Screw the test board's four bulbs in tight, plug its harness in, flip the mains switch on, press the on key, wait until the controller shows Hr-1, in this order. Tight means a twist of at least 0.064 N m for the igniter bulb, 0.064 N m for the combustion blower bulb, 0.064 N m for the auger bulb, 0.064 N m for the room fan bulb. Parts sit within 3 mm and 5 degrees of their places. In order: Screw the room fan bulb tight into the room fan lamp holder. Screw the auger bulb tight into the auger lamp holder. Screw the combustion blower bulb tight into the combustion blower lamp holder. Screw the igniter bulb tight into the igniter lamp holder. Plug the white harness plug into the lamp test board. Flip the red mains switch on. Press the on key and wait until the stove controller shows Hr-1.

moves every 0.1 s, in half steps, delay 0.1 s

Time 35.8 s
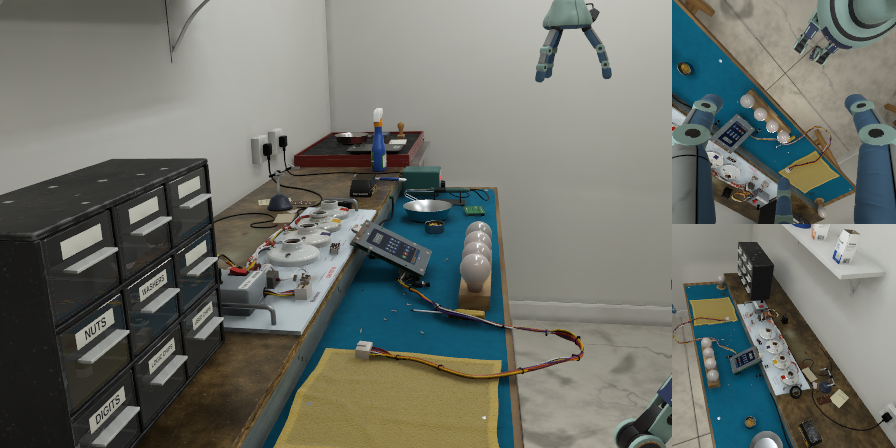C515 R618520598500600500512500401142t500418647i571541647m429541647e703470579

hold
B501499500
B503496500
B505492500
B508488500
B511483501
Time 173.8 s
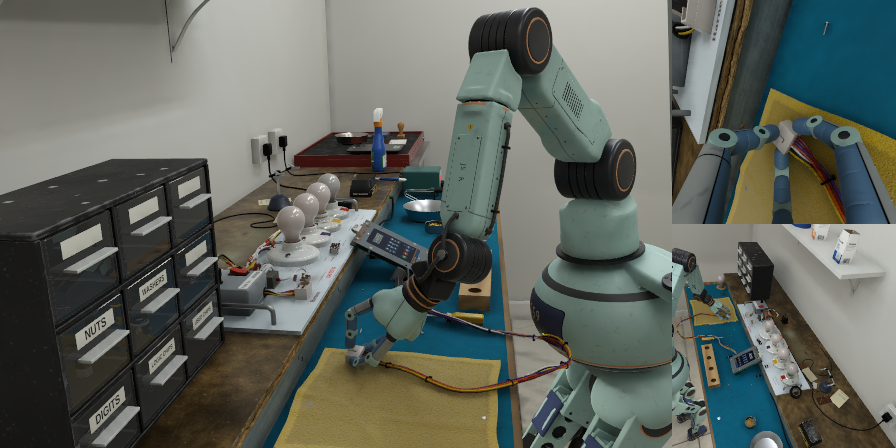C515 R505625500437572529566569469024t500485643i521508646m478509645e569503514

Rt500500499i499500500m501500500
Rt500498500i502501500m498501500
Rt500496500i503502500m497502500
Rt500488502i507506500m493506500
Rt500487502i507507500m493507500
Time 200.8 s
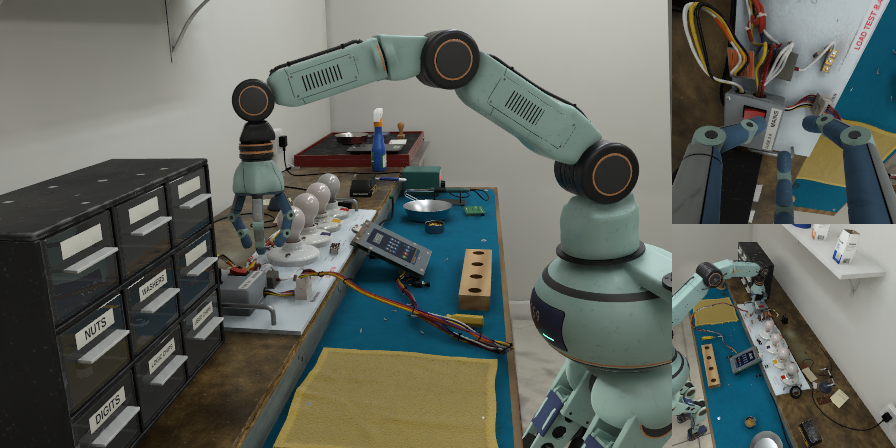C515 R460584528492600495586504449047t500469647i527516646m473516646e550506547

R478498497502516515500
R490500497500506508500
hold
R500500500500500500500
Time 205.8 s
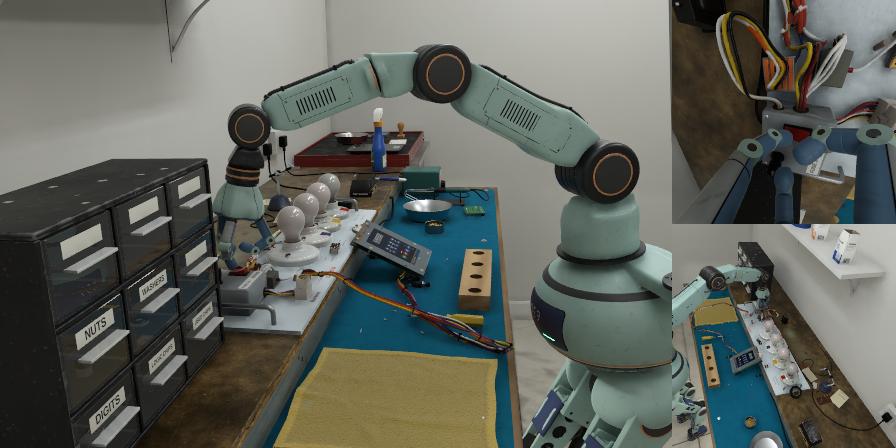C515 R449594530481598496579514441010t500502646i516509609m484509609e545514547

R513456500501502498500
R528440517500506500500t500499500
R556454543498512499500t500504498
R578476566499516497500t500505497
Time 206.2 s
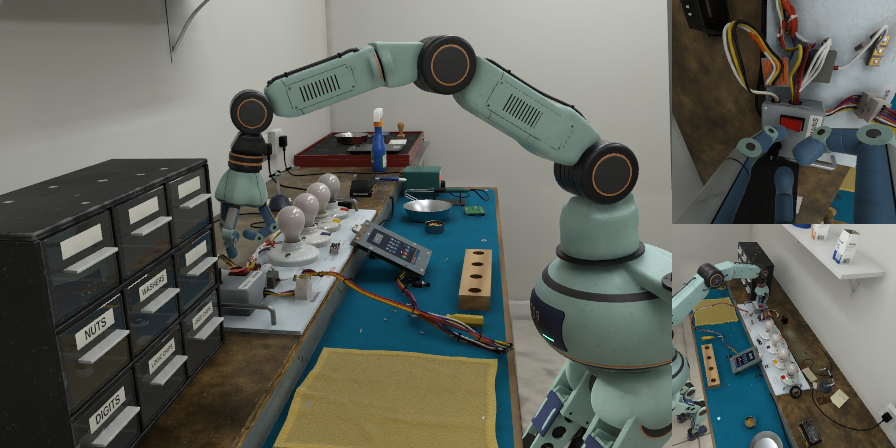C515 R454586532481598497578513438012t500496649i516509609m484509609e552504549

R585492577499518497500
R588498580499520497500
R588500580499520496500
R588502580499520496500
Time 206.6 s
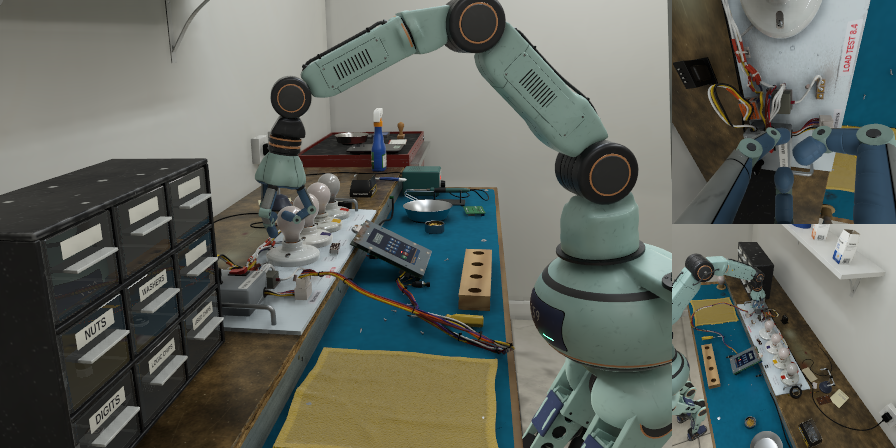C515 R469584546481598498569511429009t500500647i516509609m484509609e563492555

R586504579499520496500
R588508580499520496500
R587512577499520497500
R587518577499520497500
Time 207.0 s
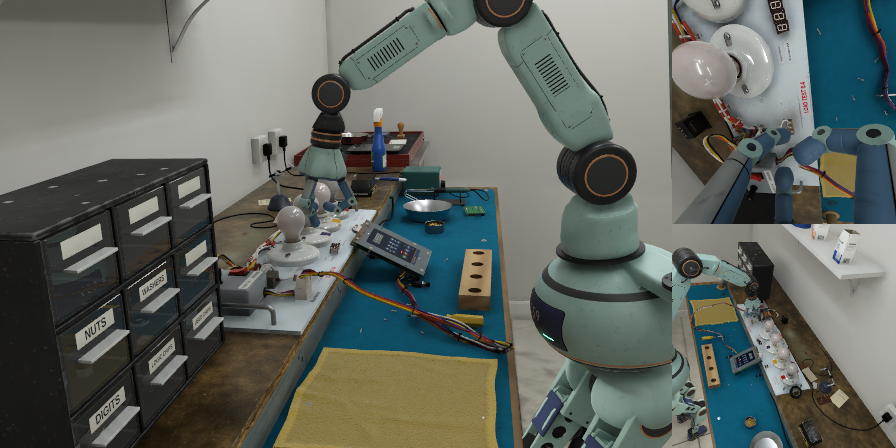C515 R491585566483599499557509418009t500500647i516509609m484509609e580480561

R587524577499520496500
R587530577501520496500
R584536574501518498500
R580540571501518498500
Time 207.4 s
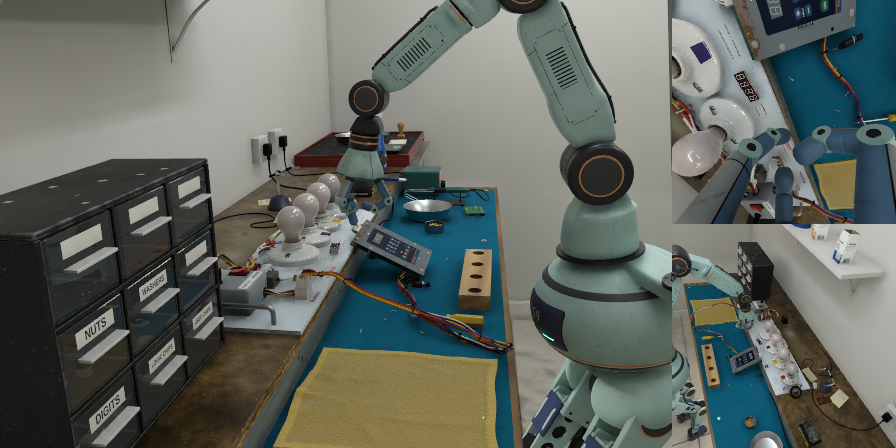C515 R510590582484599501544508410009t500500647i516509609m484509609e589476565

R580544571499518496500
R577546568499518497500
R569542559501516498500
R555534546501512498500
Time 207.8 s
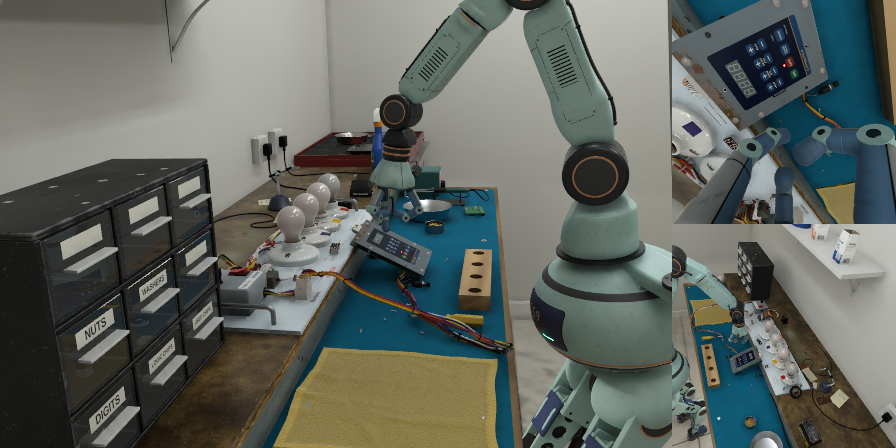C515 R528600597485599501532506405009t500500647i516509609m484509609e591475569

R538522533501508498500
R519512519503506499500
hold
hold
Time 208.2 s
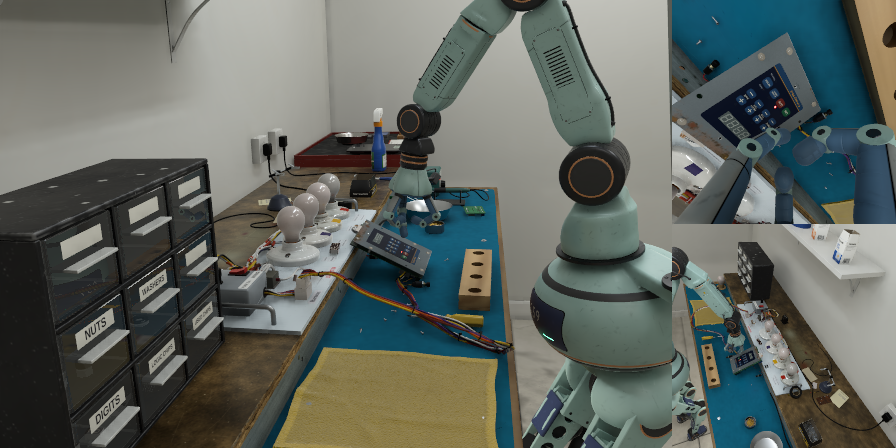C515 R535604603486599503526506404009t500500647i516509609m484509609e591476570

hold
R500500500
hold
hold
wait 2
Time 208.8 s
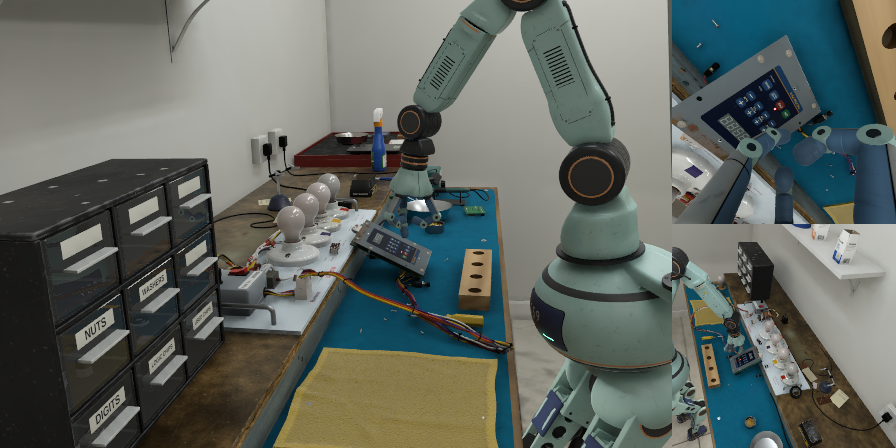C515 R535604603486599503526507404009t500500647i516509609m484509609e591476570

R500498500
hold
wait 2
R500508500
R500518500
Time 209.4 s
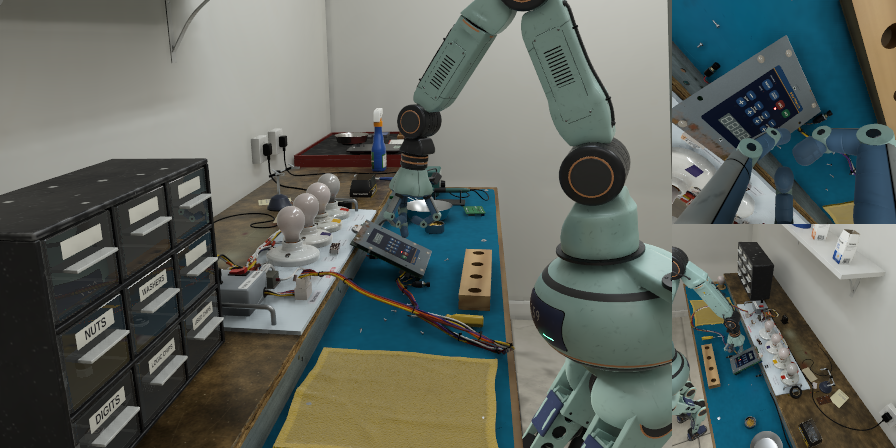C515 R535604603486599503526507404009t500500647i516509609m484509609e591476570

R500532500
R500544500
R500544500
R502538501
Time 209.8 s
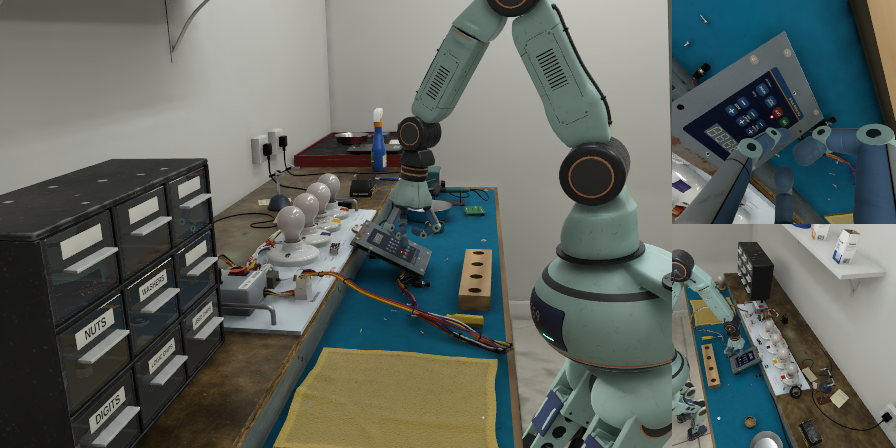C515 R535612603487599503526507404009t500500647i516509609m484509609e585479574

R503528499
R500518500
R500510500
R498502499
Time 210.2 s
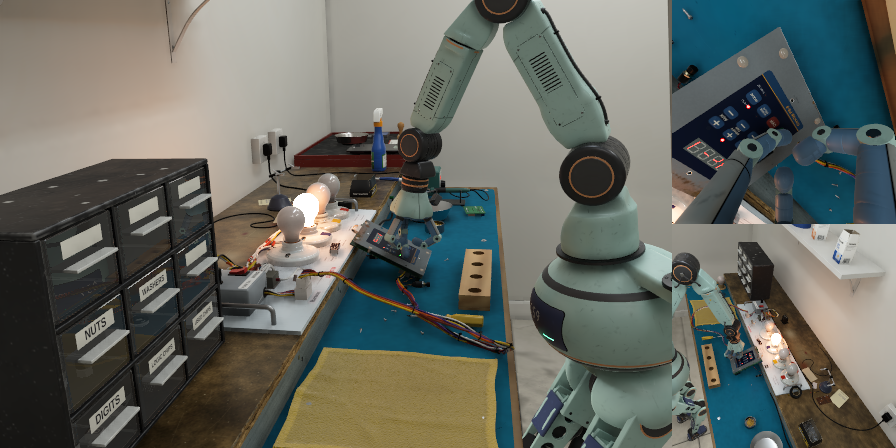C515 R535617603487599503526507404011t500503645i516509609m484509609e582480575

R498492499t500497502
R499480502t500496502
R500460500t500498501
R500442500
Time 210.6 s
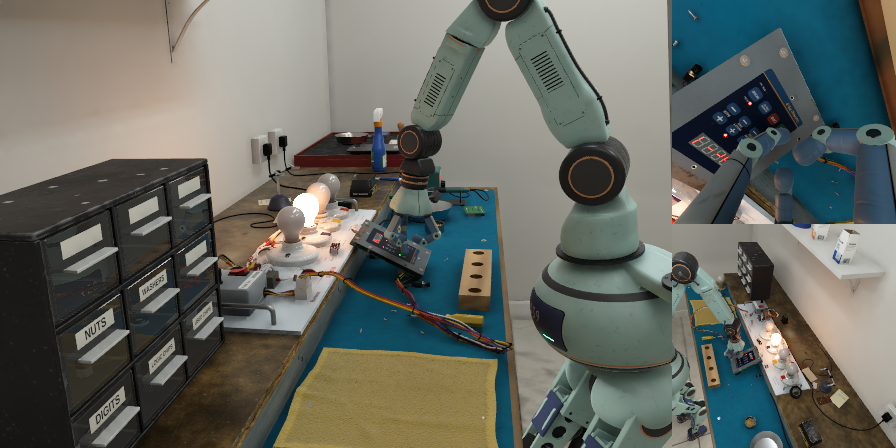C515 R535612603486599503526507404010t500499647i516509609m484509609e585478573

R502434501t500501500
R501432503
R499436502
R499438502
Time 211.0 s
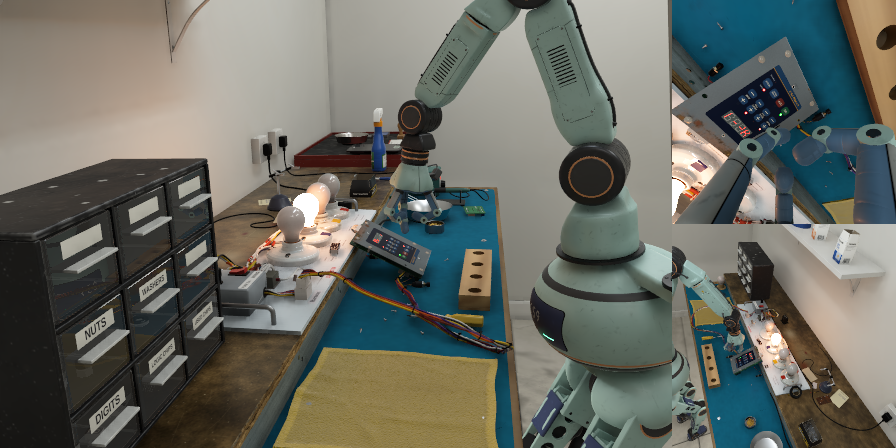C515 R535599603486599503526507404009t500500647i516509609m484509609e593475569

R502454501
R500470500
R498486499
hold
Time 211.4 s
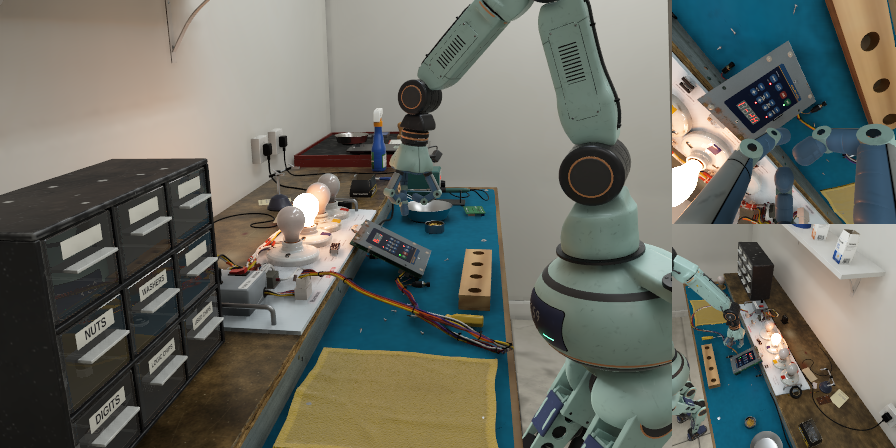C515 R535590603486599503526507404009t500500647i516509609m484509609e600472566

R500500500
hold
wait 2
Rt500496502i501501504m499501504
Rt500476507i509505521m491505521
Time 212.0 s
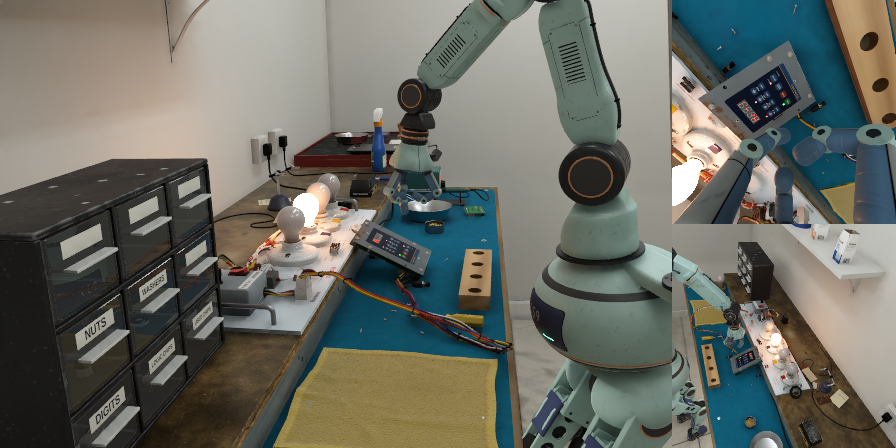C515 R535590603486599503526507404010t500499647i516509609m484509609e600472565

Rt500448507i529517537m471517537
Rt500430499i543525533m456525533
Ri546526517m454526517
Rt500466492i530517503
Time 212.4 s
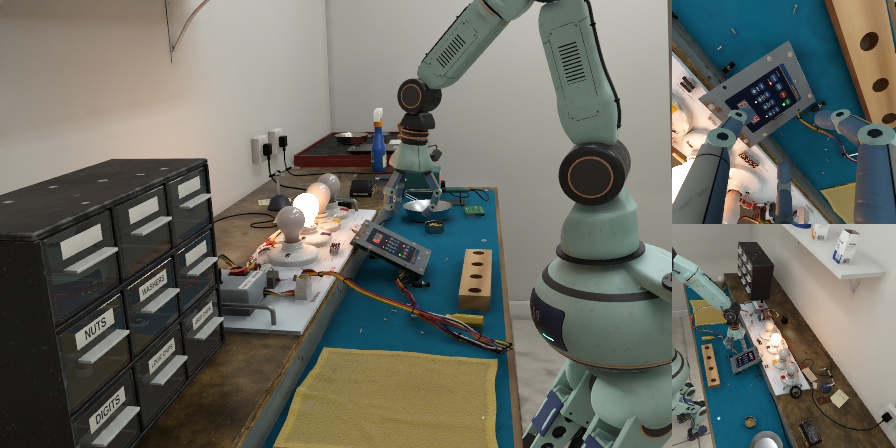C515 R535590603486599503526507404116t500433652i556533648m443533648e600472565

hold
Rt500493497m495503499
hold
hold
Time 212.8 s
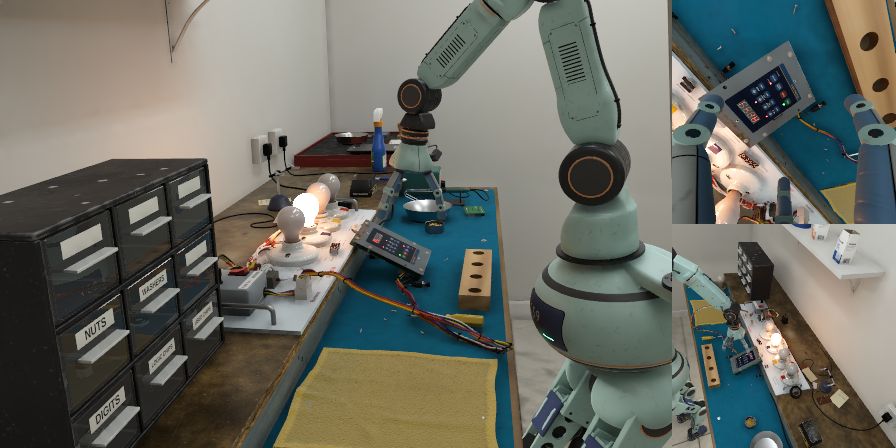C515 R535590603486599503526507404142t500418647i571541647m429541647e600472565

hold
hold
hold
hold
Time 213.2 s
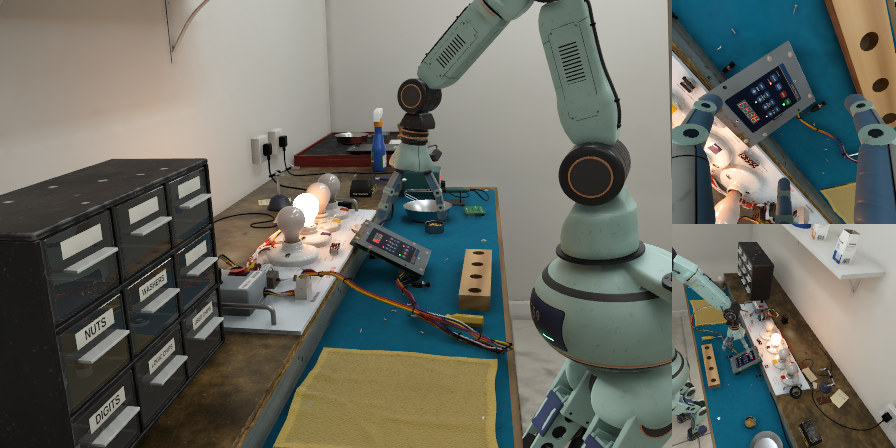C515 R535590603486599503526507404142t500418646i571541647m429541647e600472565

hold
hold
hold
hold
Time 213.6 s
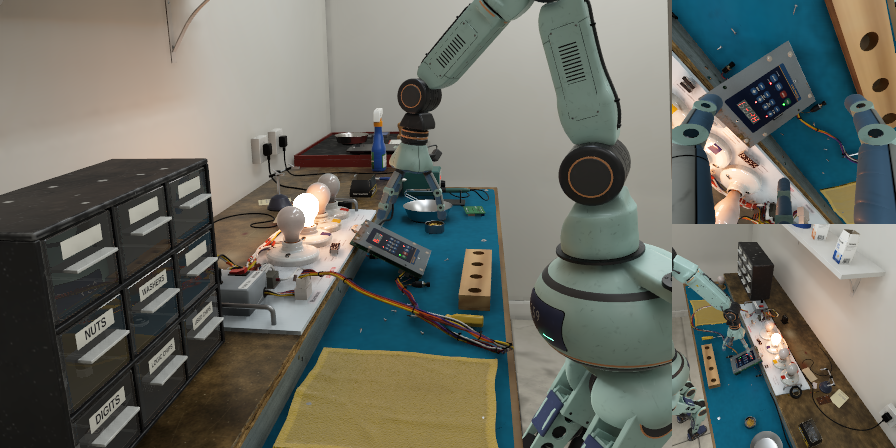C515 R535590603486599503526507404142t500418646i571541647m429541647e600472565

done
